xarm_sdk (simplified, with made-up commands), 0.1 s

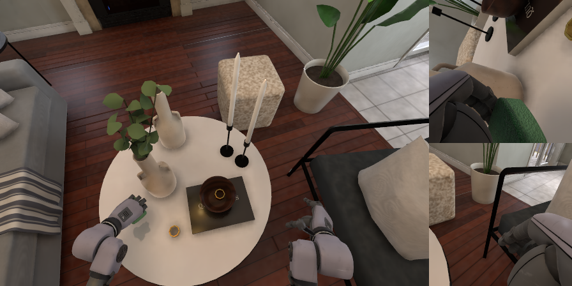R 370 -286 174, 26 28 -93, 71 -70 -2, 96, tips 15 -12 123, 26 105 124, 5 106 125, -16 106 122, -40 102 103. L 355 331 99, 33 33 -88, -71 70 0, 44, tips 15 -15 125, 23 -74 126, 5 -72 126, -13 -68 122, -32 -66 110. Base. Camera 227 5 877, 51 3 -86, 7 -100 0
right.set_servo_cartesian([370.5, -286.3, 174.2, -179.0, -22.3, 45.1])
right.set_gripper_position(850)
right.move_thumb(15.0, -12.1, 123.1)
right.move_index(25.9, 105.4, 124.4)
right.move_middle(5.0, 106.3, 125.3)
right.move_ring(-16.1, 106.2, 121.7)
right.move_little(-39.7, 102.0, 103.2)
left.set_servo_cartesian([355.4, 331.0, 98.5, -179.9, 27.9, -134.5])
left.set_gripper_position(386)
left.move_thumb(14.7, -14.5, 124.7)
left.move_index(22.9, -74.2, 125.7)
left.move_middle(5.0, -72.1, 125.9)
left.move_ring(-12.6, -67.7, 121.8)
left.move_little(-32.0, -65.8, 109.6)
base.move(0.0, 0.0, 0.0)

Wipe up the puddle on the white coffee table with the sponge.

right.set_servo_cartesian([370.9, -286.7, 174.3, -179.1, -22.3, 45.1])
left.set_servo_cartesian([337.5, 296.0, 84.5, -179.9, 27.9, -132.0])
left.set_gripper_position(253)
left.move_thumb(14.9, -22.0, 124.0)
left.move_index(22.8, -71.3, 124.7)
left.move_middle(5.0, -69.6, 125.4)
left.move_ring(-12.0, -65.5, 121.2)
left.move_little(-32.0, -65.7, 109.5)
base.move(-0.2, 0.1, 0.0)
